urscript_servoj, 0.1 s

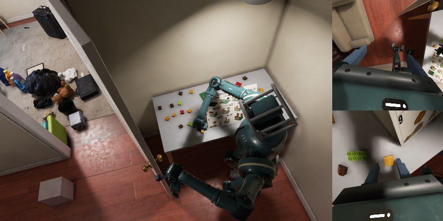R joints 81 37 -114 105 -108 79 -9, 393 -202 58, -4 -26 -97, -99 12 1, 47. L joints -22 133 35 84 129 -98 19, 431 367 491, 0 0 -100, 0 -100 0, 110. Torso joints 429. Base. Camera 271 639 1625, 23 -52 -82, -97 -21 -14
servoj([1.4174, 0.6393, -1.9924, 1.8275, -1.8842, 1.3734, -0.1595]) # right
rq_move(145) # right
servoj([-0.3780, 2.3266, 0.6053, 1.4718, 2.2559, -1.7152, 0.3255]) # left
rq_move(0) # left
set_torso([0.429])
set_base([0.000, 0.000, 0.0000])

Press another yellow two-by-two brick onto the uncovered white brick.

servoj([1.4152, 0.6385, -1.9925, 1.8245, -1.8843, 1.3717, -0.1607]) # right
set_base([0.000, 0.000, -0.0001])
